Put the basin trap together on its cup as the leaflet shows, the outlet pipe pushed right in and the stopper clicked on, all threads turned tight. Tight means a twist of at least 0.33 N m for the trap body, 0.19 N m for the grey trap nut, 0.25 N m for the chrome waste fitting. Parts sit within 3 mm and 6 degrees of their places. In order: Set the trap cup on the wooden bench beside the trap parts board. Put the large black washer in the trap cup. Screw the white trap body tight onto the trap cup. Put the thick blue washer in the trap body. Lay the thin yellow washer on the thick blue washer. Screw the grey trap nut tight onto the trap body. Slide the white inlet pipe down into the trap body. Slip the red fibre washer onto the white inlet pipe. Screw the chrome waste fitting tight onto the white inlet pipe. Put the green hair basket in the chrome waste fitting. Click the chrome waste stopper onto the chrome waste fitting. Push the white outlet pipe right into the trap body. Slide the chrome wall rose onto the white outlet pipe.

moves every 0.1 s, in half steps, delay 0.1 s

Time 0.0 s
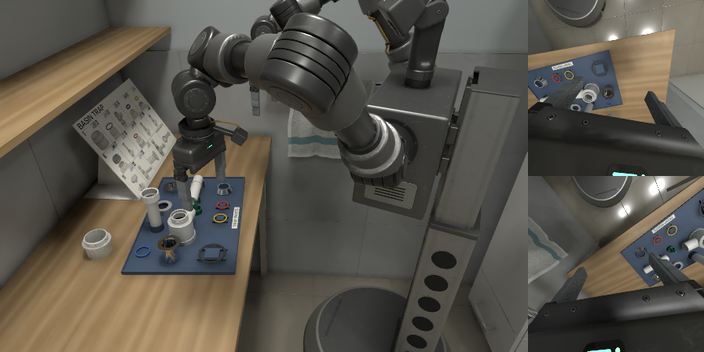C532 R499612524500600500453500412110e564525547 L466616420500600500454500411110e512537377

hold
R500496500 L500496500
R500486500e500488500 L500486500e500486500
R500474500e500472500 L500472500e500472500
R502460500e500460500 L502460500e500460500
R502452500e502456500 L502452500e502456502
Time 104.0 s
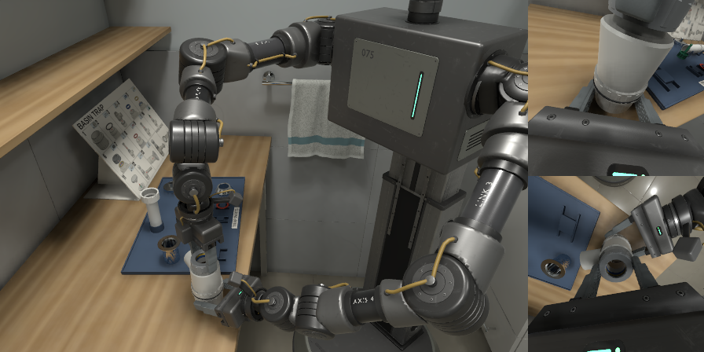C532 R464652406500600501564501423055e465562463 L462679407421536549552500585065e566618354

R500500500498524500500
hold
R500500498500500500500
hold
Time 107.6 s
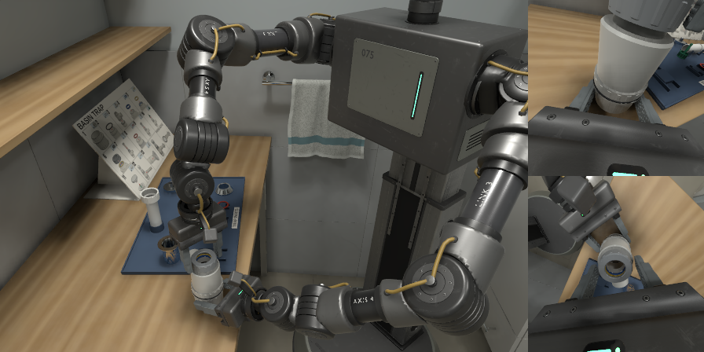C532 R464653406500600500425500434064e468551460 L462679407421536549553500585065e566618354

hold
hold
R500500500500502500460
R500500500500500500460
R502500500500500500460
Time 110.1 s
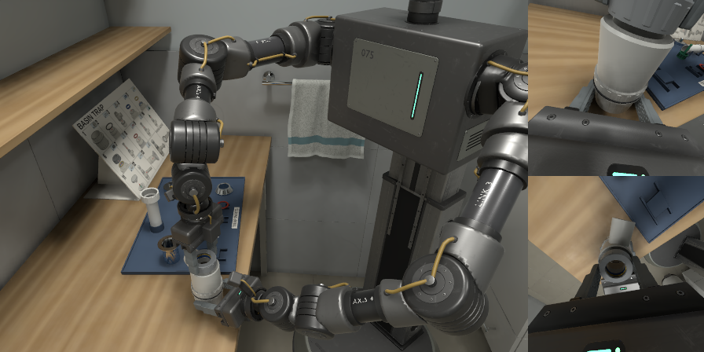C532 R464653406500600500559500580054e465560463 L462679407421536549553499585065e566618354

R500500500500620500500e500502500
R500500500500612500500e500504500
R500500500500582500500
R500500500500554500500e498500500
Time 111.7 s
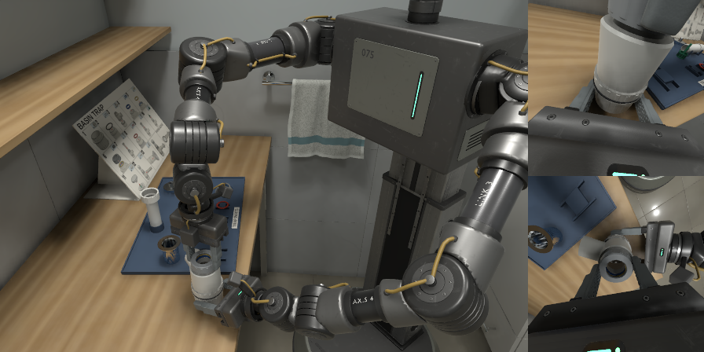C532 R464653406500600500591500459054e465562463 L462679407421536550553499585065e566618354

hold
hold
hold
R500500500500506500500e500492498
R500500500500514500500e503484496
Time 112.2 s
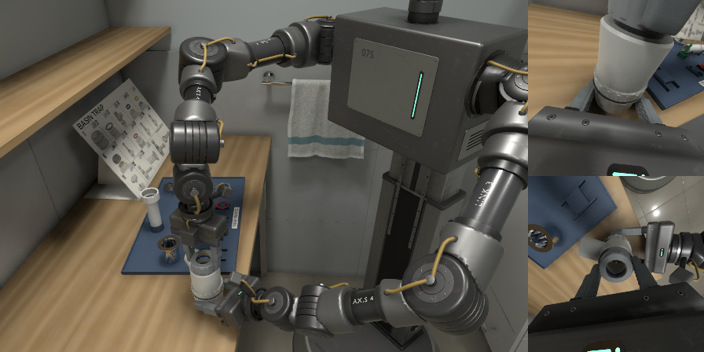C532 R464653406500600500592500460054e465562463 L462679407421536549553499585065e566618354

hold
hold
hold
R500500500500506500500
R500500500500510500500
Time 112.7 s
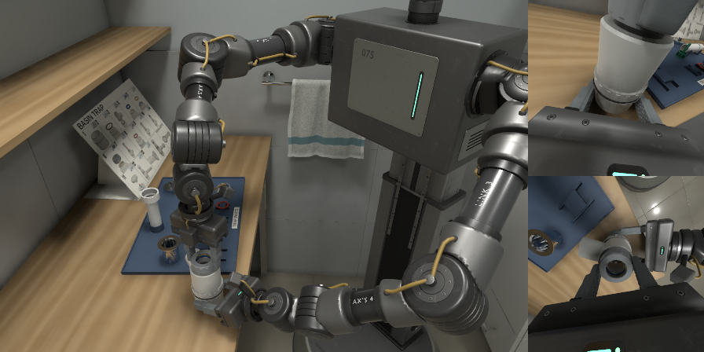C532 R464653406500600500589500455054e465560463 L462679407421536550554499584065e566618354

hold
hold
hold
R500500500500502500512
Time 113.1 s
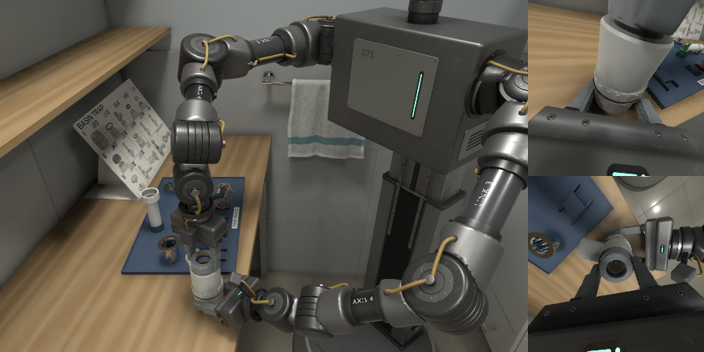C532 R464653406500600500588500452054e465560463 L462679407421536550554499584065e566618354

hold
hold
hold
R500486502
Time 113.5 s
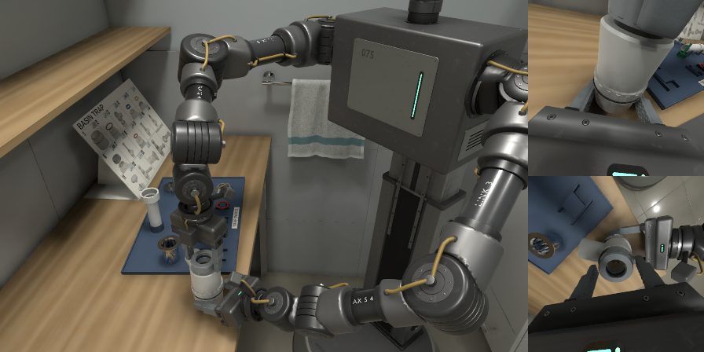C532 R464653406500600500587500451066e465560463 L462679407421536550553500585065e566618354

R500462502500498500500
R492444511498478502500
R481442527497446504500
R466450551497418506500
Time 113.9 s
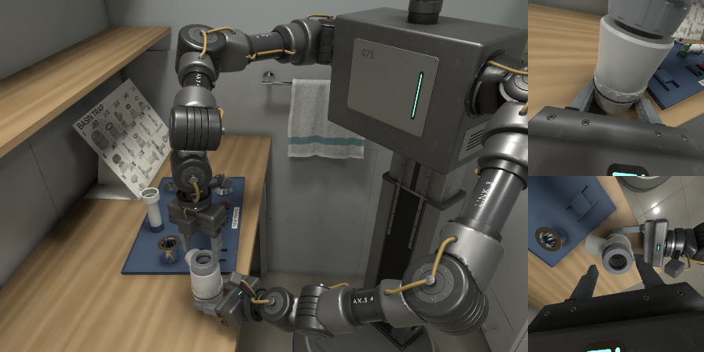C532 R463645408499600499592501460066e464556464 L462679407421536550553500585065e566618354

R455462569499406506500e467442571
R446474582499402508500e467446579
R444482585501400508500
R441486589501402508500
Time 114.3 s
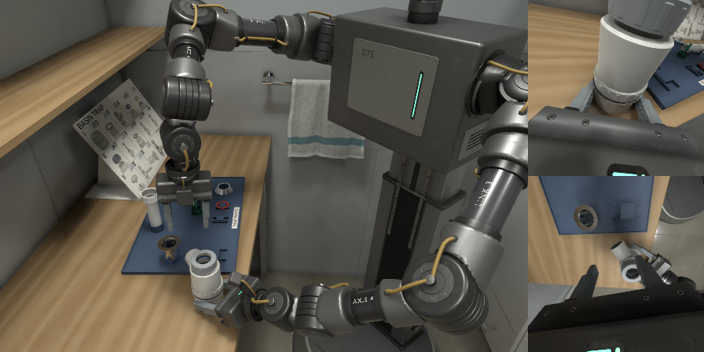C532 R453638422495600496597506525066e458544478 L462679407421536550553500585065e566618354

R439488590502402511500
R438492592502400513500
R440494593504400513500e480488596
R441498591506400513500e480508600
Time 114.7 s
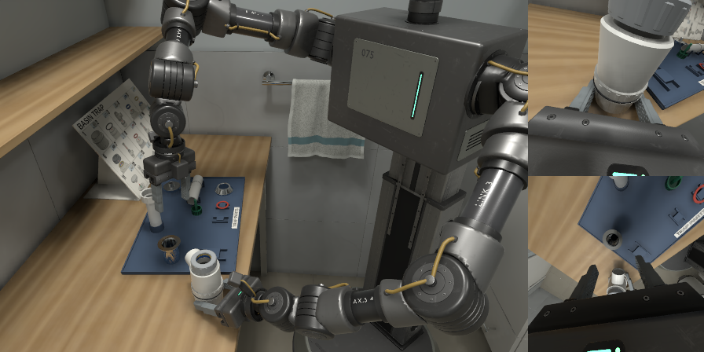C532 R441636440491599492557511581066e452538497 L462679407421536550553500585065e566618354

R439500588506400513500e484512599
R439504586507402516500e487524595
R440508582507402518500e491528592
R448518572507406516500e496530579
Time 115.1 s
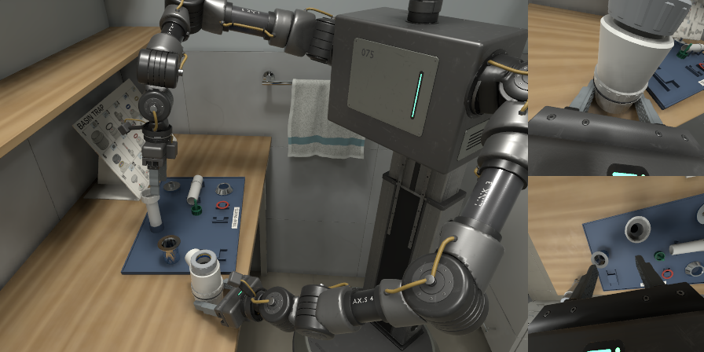C532 R429636458488599489491509599066e449540517 L462679407421536550553500585065e566618354

R455524557507414516500e499522559
R467530537508432514500e497530536
R481532515506456509500e495534515
R491526502503476505500e496526501
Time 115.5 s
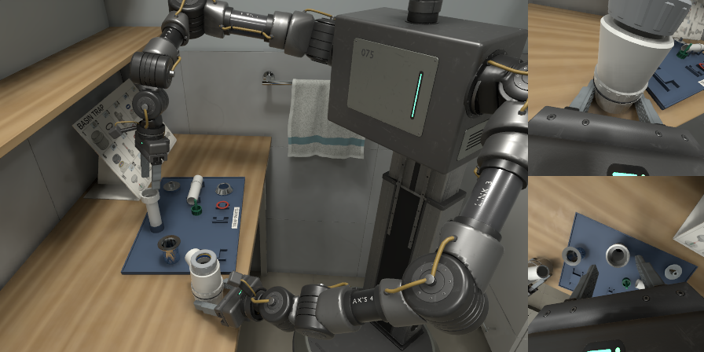C532 R421642469485598487440502580066e448546530 L462679407421536550553500585065e566618354

R496512499
hold
hold
hold
hold
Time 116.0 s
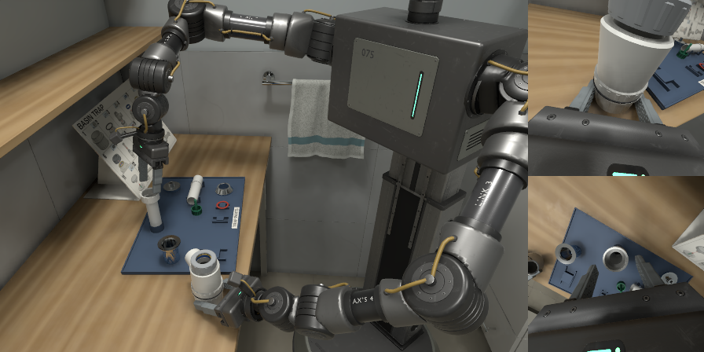C532 R420644469484598487435500576066e448549531 L462679407421536550553500585065e566618354

R498512498500500500494
R497524495
R497532495
R495532495
R495528495
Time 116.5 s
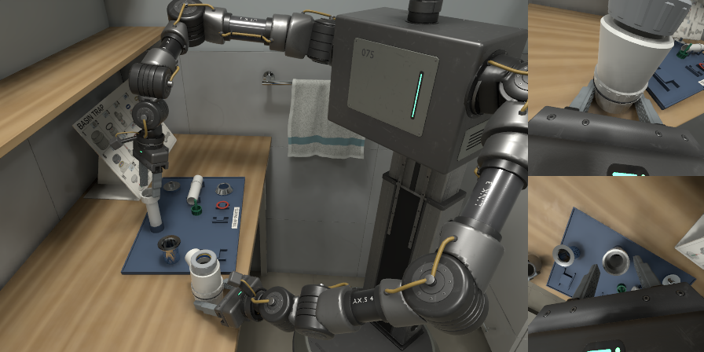C532 R419647468484598487435500576060e447552529 L462679407421536550553500585065e566618354

R497518495
R498508498
hold
R500500500
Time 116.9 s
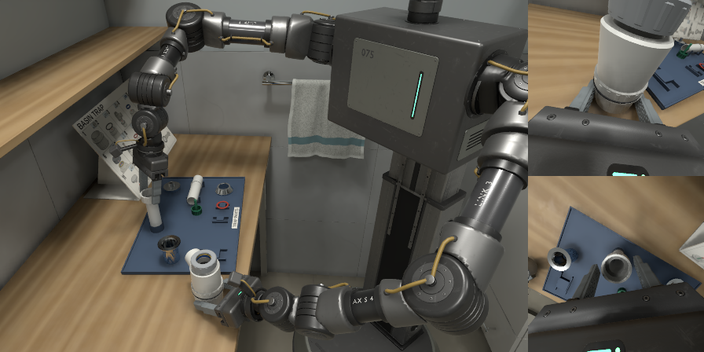C532 R419652467484598487435500576060e447554528 L462679407421536550553500585065e566618354

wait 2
R500500500500500500460
R500500500500500500460
R500500500500500500460
R500500500500500500460
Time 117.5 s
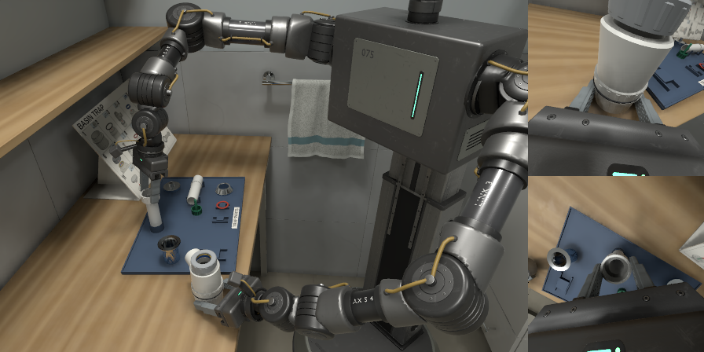C532 R418652467484598487435500576048e447554528 L462679407421536550553500585065e566618354

R500500500500500500490
R500500500500500500490
R500484500500500500490
R500458500
R505428495500498500500
R512408488500492500500
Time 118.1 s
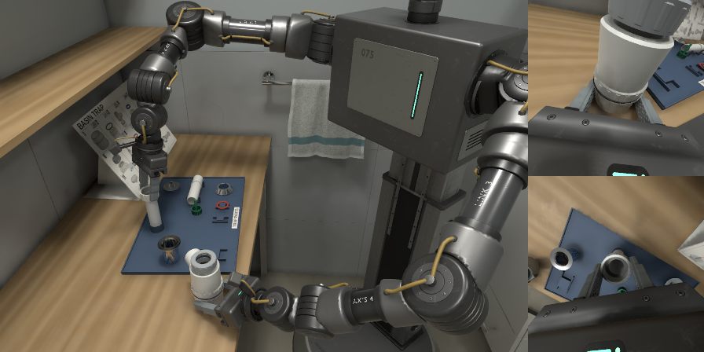C532 R418650467484598486435500576048e447552528 L462679407421536550553500585065e566618354

R532408467500484500500e510438490
R558424439502474498500
R580448419502468498500
R588462408500468498500
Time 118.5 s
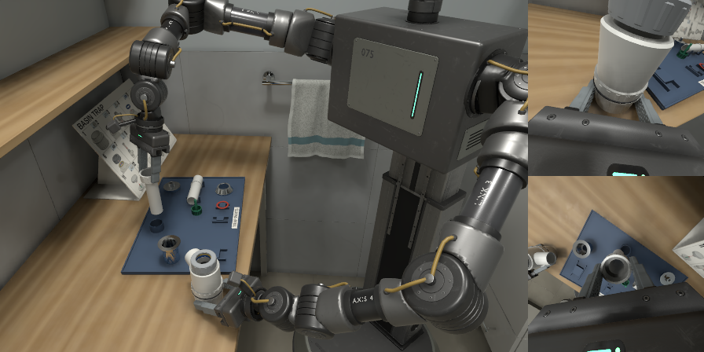C532 R425632461486598485427500569048e449541526 L462679407421536550553500585065e566618354

R590472409500468500500
R590474407500468500500
R590476407500468500500e515476417
R590476407498470500500e522474415
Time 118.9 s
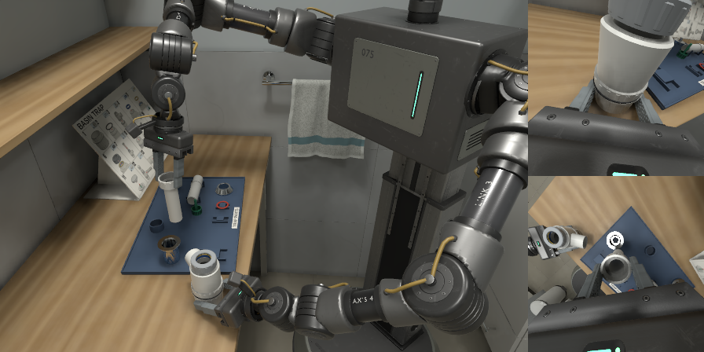C532 R443625442490598483413500550048e450536512 L462679407421536550553500585065e566618354

R585476412498472500500e525476417
R577476423500476500500
R563476436500480500500
R547478454498486500500
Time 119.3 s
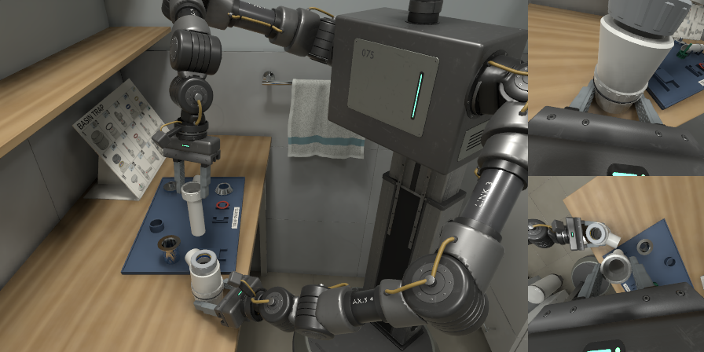C532 R460620425493598481405500532048e455531495 L462679407421536550553500585065e566618354

R527486473498492500500
R510494488
hold
R500500500
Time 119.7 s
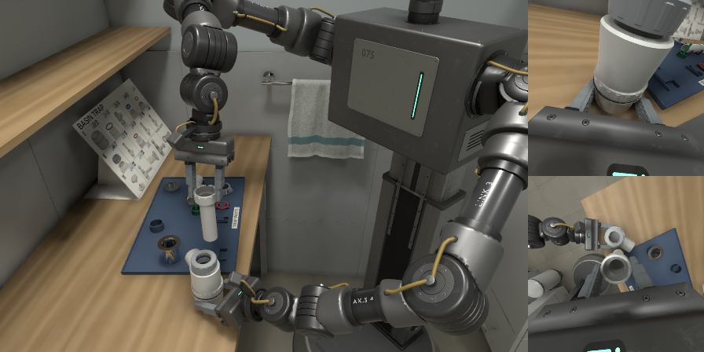C532 R467617418494598480403500525048e458530488 L462679407421536550553500585065e566618354

hold
R500498498
R495500483
R490504468
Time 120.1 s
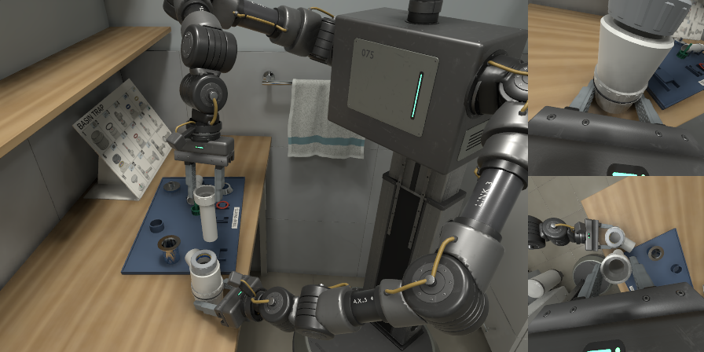C532 R467617417495598480403500525048e458530488 L462679407421536550553500585065e566618354

R488508455
R487508451
R492508458
R493508472
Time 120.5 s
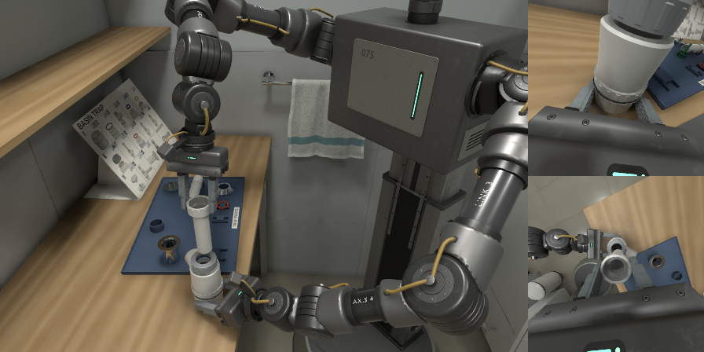C532 R464619408495598480403500525048e460532481 L462679407421536550553500585065e566618354

R496506487
R499506496
R500504498
hold
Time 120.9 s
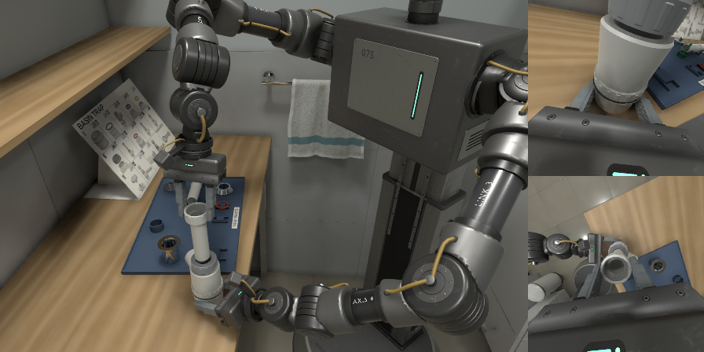C532 R463620405494598480403500525048e461533478 L462679407421536550553500585065e566618354

hold
R500498500
hold
R500502500
R500506500
R500510500
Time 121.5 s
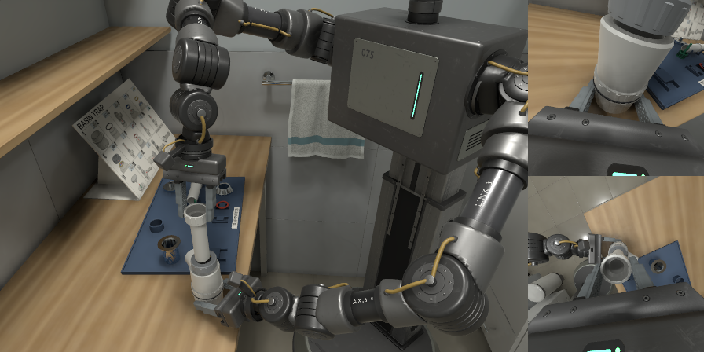C532 R463621405494598480403500526048e461533478 L462679407421536550553500585065e566618354

R500512500
R500510500
hold
hold
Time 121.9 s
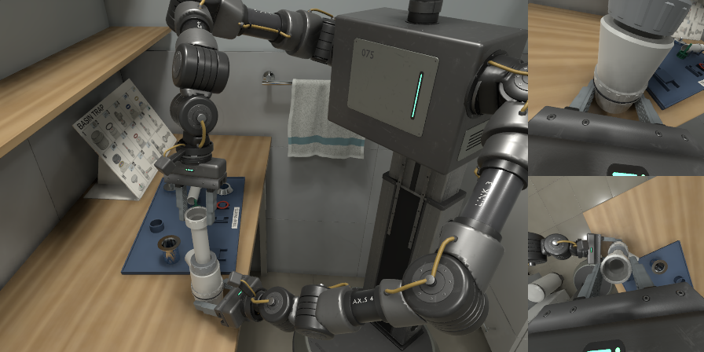C532 R463623405495598480403500525048e461535477 L462679407421536550553499585065e566618354

hold
R500514500
R500528500
R500542500
R500548500
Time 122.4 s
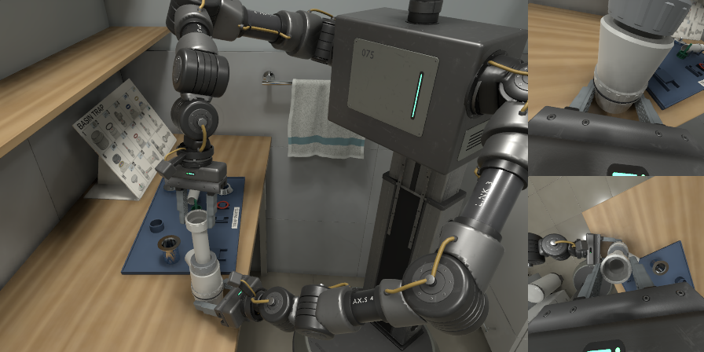C532 R464625405495598480403500525048e460537477 L462679407421536550553499585065e566618354

R500552502
R500554502e498528489
R500552500e498530491
R500552500e498534491
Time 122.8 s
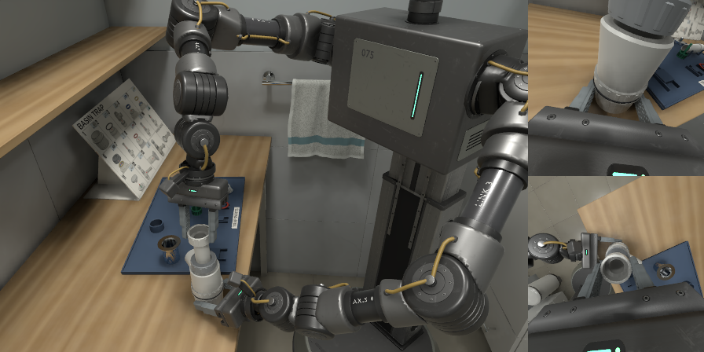C532 R463636405495598480403500526048e459543475 L462679407421536550553499585065e566618354

R500546500
R500540500
R500530500
R500520500
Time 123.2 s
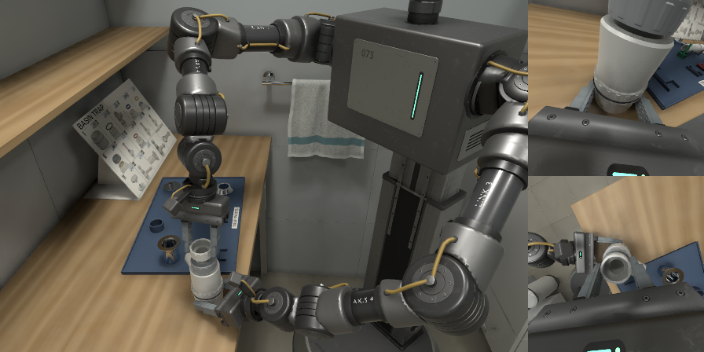C532 R463645405495598480403500526048e459550474 L462679407421536550553499585065e566618354

R500508500
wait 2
R500500500
hold
R500500500500500500512
